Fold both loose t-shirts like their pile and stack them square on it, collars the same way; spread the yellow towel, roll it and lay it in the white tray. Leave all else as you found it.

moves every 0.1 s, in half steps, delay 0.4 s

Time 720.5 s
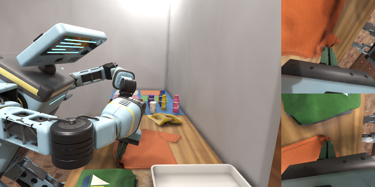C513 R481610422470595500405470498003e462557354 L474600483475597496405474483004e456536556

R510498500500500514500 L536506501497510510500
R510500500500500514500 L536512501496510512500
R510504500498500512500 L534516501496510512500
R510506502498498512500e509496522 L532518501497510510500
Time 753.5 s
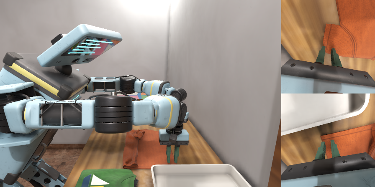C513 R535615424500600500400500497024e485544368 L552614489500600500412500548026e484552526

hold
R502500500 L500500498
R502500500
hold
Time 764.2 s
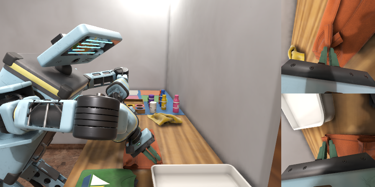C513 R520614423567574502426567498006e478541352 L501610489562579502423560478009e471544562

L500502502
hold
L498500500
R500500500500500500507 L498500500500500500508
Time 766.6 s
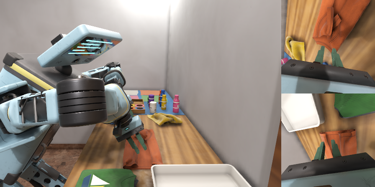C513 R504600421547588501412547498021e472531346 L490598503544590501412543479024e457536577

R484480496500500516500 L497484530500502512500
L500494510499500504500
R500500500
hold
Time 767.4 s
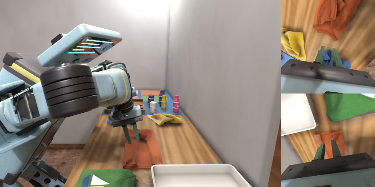C513 R497590419526597501403526498021e467524343 L489590516526597500405525480024e443534587

hold
B499501500
B499501500
B499503500
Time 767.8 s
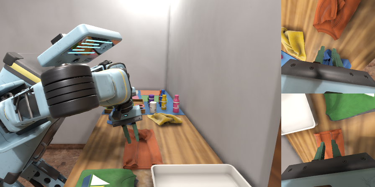C513 R496590420526597501403526498021e467524344 L489590517526597500405525480024e443534588

B499504500
B498505500
B497505500
B497506500
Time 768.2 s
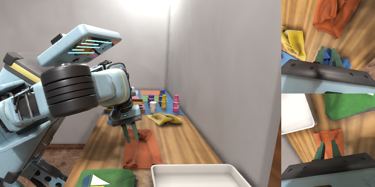C513 R496590420526597501403526498021e466524345 L488590518526597500405525480024e443534589

B497507500
B497508500
B497509500
B497509500
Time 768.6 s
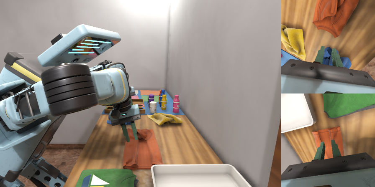C513 R495590423526597501403526498021e465524347 L487590520526597500405525480024e442534591

B496509500
B496509501
B496510501
B496510500
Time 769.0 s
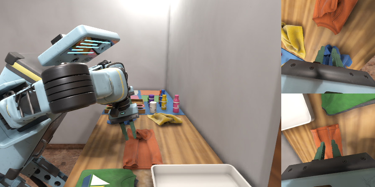C513 R493590426526597501403526498021e464524351 L486590523526597500405525480024e440534594

B496510500
B496510500
B496509500
B496509500
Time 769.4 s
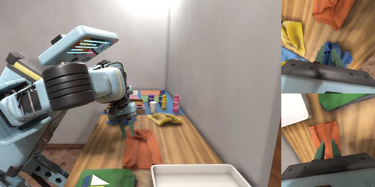C513 R492590431526597501403526497021e462524355 L484590528526597500405525480024e438534598

B496509500
B496509500
B497509500
B497508500
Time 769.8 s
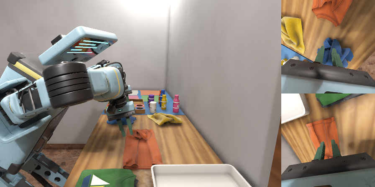C513 R490590435526597501403526497021e460524359 L482590532526597500405525480024e436534602

B497507500
B497506500
B498505500
B498504500
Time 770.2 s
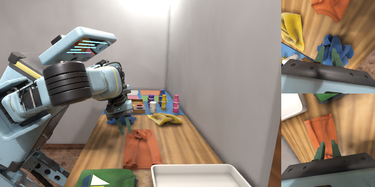C513 R488590439526597501403526497021e459524363 L480590536526597500405525480024e435534606

B499504500
B499503500
hold
B500501500
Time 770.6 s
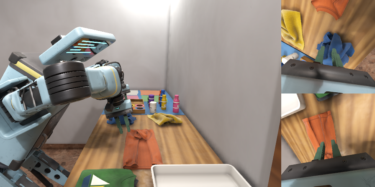C513 R487590441526597501403526497021e457524366 L479590538526597500405525480024e433534609

hold
B499501500
B499501501
B499502500
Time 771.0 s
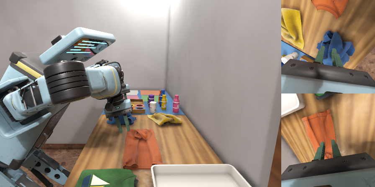C513 R487590442526597501403526497021e457524367 L479590539526597500405525480024e433534610

B499503500
B499504500
B498504500
B498504500
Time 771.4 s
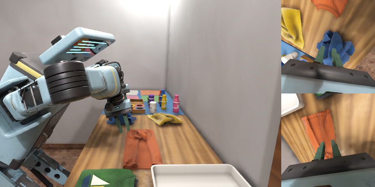C513 R486590443526597501403526497021e457524367 L478590540526597500405525480024e433534610

B498504500
B498505500
B498505500
B498505500
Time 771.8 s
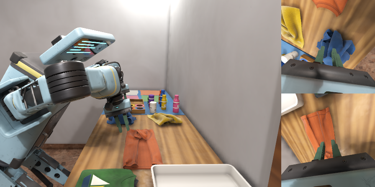C513 R486590444526597501403526497021e456524369 L478590541526597500405525480024e432534612

B498505500
B498504500
B499504500
B499503500
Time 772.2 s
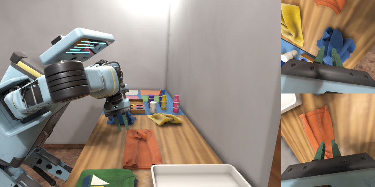C513 R485590446526597501403526497021e455524371 L477590543526597500405525480024e431534614

B499503500
B499503500
hold
hold
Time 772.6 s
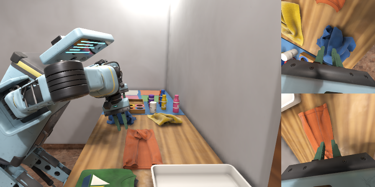C513 R484590448526597501403526497021e455524373 L476590545526597500405525480024e430534616

hold
hold
hold
hold
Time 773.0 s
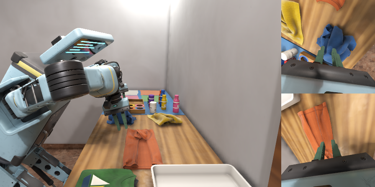C513 R484590449526597501403526497021e454524374 L476590546526597500405525480024e430534617

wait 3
R509500518501514504500 L500490516499498504505
R521500536503526507503 L499480530499494508510
R526500544505530507500 L498478538498492510500
R524502542505532507500 L499478536498494510505
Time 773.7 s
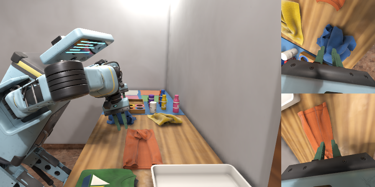C513 R484590449526597501403526497021e454524374 L476590546526597500405525480024e430534617

R522502540505532509500 L499476534498494510500
R522502542505532509503 L499478536500494510505e484512512
R522502542503532507500 L498478538500494510500
R520504541503532507500 L499478536498492510505
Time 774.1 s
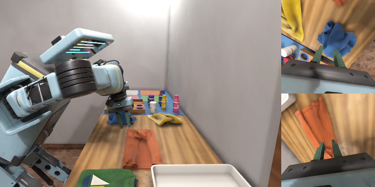C513 R487590455522598499403522513024e459524381 L475587551521598500405521477034e426535619

R518504541505530509500 L499478536498492510500
R518504539505530509500e515502545 L499478536500494510505
R516506539505532507500e512498542 L499478536500494510500
R514506539505532507504e512504540 L499476534498494510506
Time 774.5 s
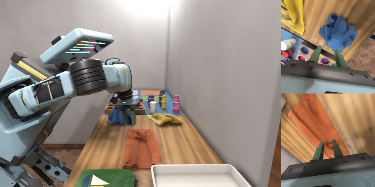C513 R492591464515599497408515537027e464524392 L475582559514599501405514472044e422537621

R514506539505530507500 L499476536498494510500
R514506539505530509500 L499480534500494510500
R512506540505532509500 L499488520
R510506540503532507500
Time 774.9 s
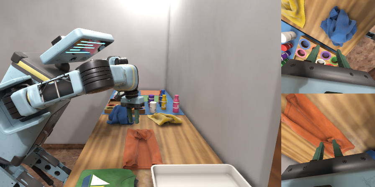C513 R496592473508600497419509558027e468524401 L475577567506600500406506467054e419537623

R508508540502532502500
R510510540502532500500 L500500500
R510512542500532500500
R509514544500532500500
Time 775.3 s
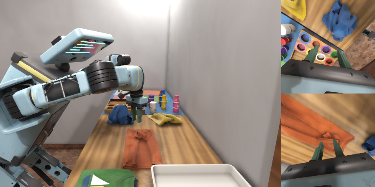C513 R499594481501600499434502575031e470527410 L475573573500600500407500464060e418537623

R507518546500532500500
R507520544500532500500
R506520539500532498500
R505522535500532498500
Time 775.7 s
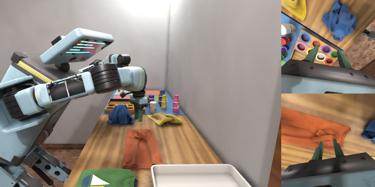C513 R501596490500600500455500589031e472528419 L475573573500600500407500464060e418537623

R504524527500532500500
R503524521500528500500
R502524516502518500500
R500528512
